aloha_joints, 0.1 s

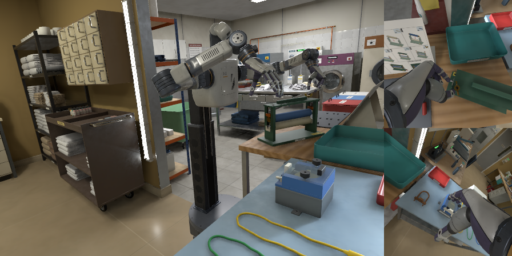R joints 89 72 -63 114 -104 86 -140, 518 -340 325, 0 0 -100, 100 0 0, 96, tips 15 -12 123, 21 106 124, 4 106 125, -13 107 122, -28 104 102. L joints 86 72 -72 105 97 -77 57, 511 292 262, -27 -51 -82, -91 -16 39, 12, tips 15 -28 125, 15 -66 126, 6 -43 74, -10 -40 66, -22 -39 60. Torso joints 730. Base. Camera 912 -1178 444, -66 70 -26, 74 67 -8
[1.497, 1.254, -1.252, 1.839, 1.692, -1.350, 1.001, 0.12, 0.015, -0.028, 0.125, 0.015, -0.066, 0.126, 0.006, -0.043, 0.074, -0.010, -0.040, 0.066, -0.022, -0.039, 0.060, 1.559, 1.263, -1.107, 1.994, -1.812, 1.494, -2.446, 1.00, 0.015, -0.012, 0.123, 0.021, 0.106, 0.124, 0.004, 0.106, 0.125, -0.013, 0.107, 0.122, -0.028, 0.104, 0.102, 0.730, 0.000, 0.000, 0.000]

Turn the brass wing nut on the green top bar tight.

[1.540, 1.269, -1.281, 1.963, 1.544, -1.363, 1.078, 0.12, 0.016, -0.028, 0.125, 0.015, -0.065, 0.126, 0.006, -0.044, 0.074, -0.010, -0.040, 0.066, -0.021, -0.039, 0.060, 1.558, 1.263, -1.108, 1.994, -1.813, 1.493, -2.446, 1.00, 0.015, -0.012, 0.123, 0.021, 0.106, 0.124, 0.004, 0.106, 0.125, -0.013, 0.107, 0.122, -0.028, 0.104, 0.102, 0.731, 0.000, 0.000, 0.000]
